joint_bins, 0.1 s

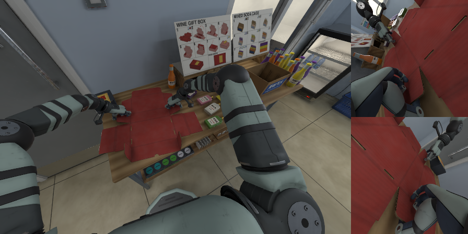R joints 115 6 -2 69 -35 -28 -63, 611 -154 813, 12 -11 -99, 26 96 -8, 28, tips 13 11 90, 13 67 91, 5 37 62, -9 34 55. L joints 108 23 38 64 14 -39 -103, 625 161 813, 13 11 -99, -19 98 9, 29, tips 13 -11 91, 13 -68 91, 5 -37 63, -8 -33 55. Torso joints 642. Base. Camera 128 -21 1368, 59 -17 -79, -28 -96 0

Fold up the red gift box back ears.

130 118 125 127 137 122 133 89 128 128 128 128 128 128 128 128 128 128 128 128 132 116 121 125 138 128 132 90 128 128 128 128 128 128 128 128 128 128 128 128 128 128 128 128
